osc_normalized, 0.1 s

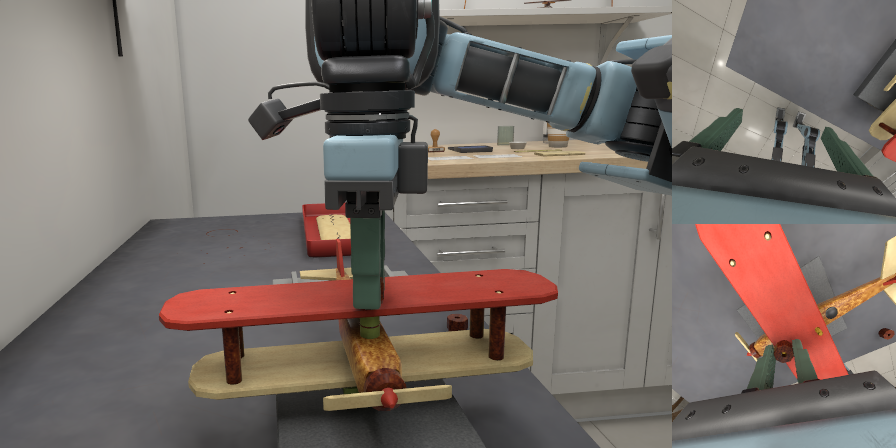R 544 -117 143, 0 0 -100, -52 -85 0, 25. L 445 169 202, 0 0 -100, 0 -100 0, 110. Base. Camera 713 254 288, -35 -91 -22, -93 36 -3

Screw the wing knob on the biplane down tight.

[0.000, 0.000, 0.000, 0.000, 0.000, -0.012, 1.00, 0.000, 0.000, 0.000, 0.000, 0.000, 0.000, -1.00, 0.000, 0.000, 0.000]
